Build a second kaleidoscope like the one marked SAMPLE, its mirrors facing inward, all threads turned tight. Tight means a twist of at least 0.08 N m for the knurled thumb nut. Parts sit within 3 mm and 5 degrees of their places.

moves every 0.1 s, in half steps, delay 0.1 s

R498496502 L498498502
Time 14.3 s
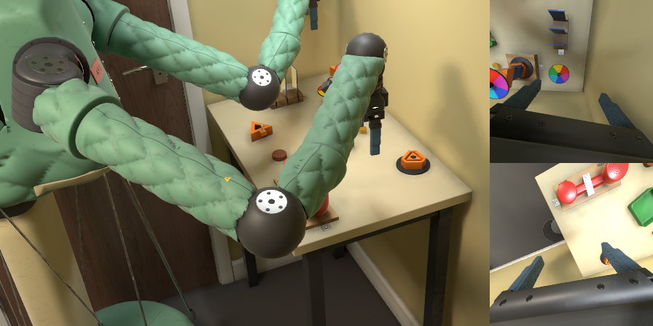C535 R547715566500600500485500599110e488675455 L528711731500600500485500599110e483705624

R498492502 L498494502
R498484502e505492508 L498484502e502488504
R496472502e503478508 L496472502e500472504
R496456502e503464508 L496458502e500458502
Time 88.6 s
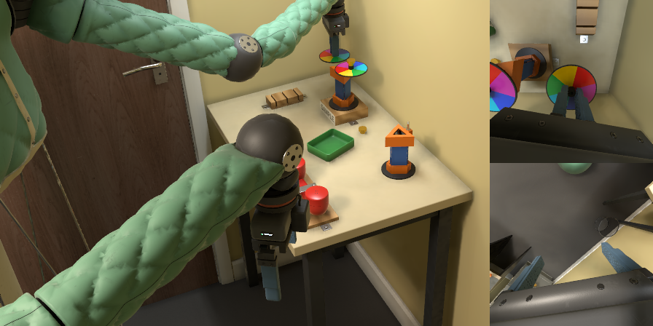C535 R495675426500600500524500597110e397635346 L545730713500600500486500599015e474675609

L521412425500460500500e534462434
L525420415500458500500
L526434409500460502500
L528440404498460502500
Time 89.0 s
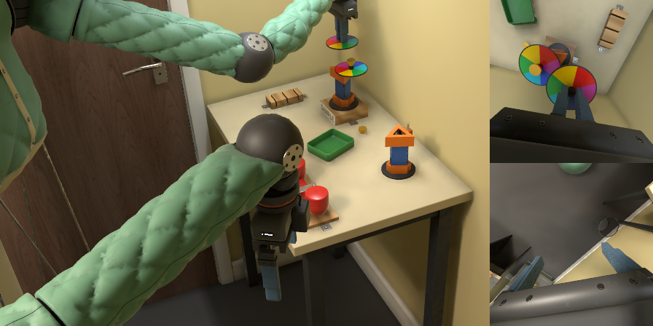C535 R495675426500600500524500597110e397635346 L550714698501600500459500591015e480668594

L528450400498460500500
L530458400500460500500
L531466396500462500500
L531472394500462500500e509472424
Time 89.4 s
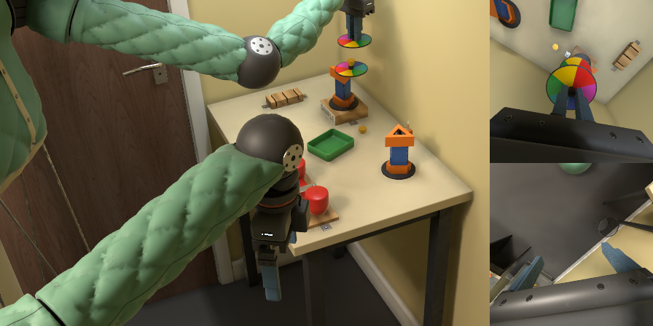C535 R495675426500600500524500597110e397635346 L557705677500600500434500575015e484662577

L531482394500462500500e505472424
L535486390500460500500
L533494392500460500500
L533498390498460500500
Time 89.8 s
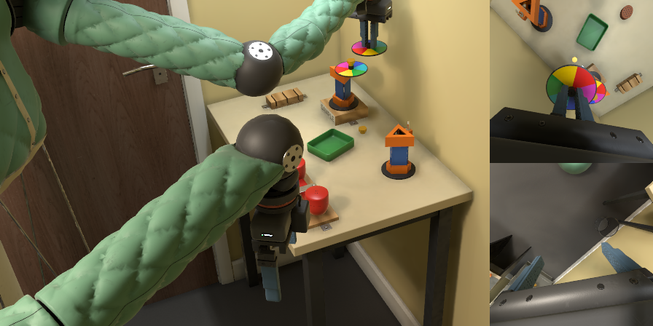C535 R495675426500600500524500597110e397635346 L564702655500600500416500554015e485657560

L531504396498462500500
L533512394498460500500
L533520396500462500500
L533530396500464500500e489494455
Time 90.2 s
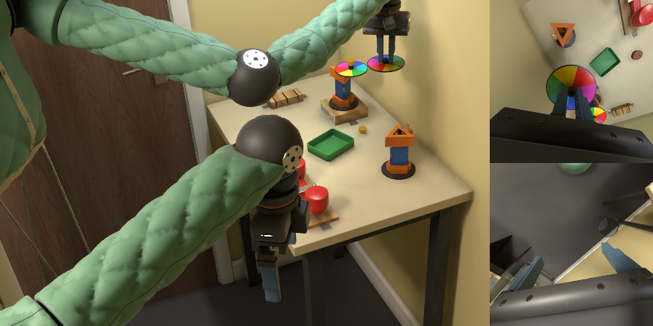C535 R495675425500600500524500597110e397635346 L571704633500600500404500528015e483655545

L530542402500470500500e488498463
L528554408500476500500
L522566429500484500500
L515572449498490498500
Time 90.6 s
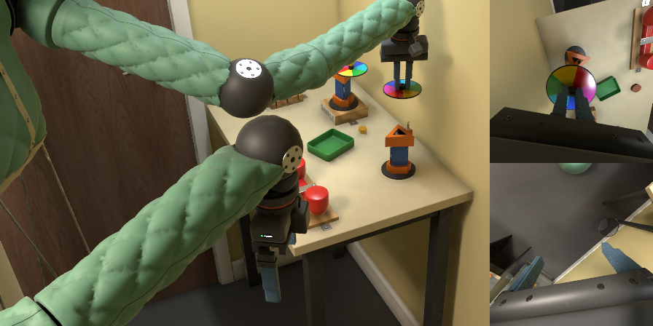C535 R495675425500600500524500597110e397635346 L578713613500600500400500509015e479654534

L508570474498494498500
L503558490
L500538500
L496524502500500500500
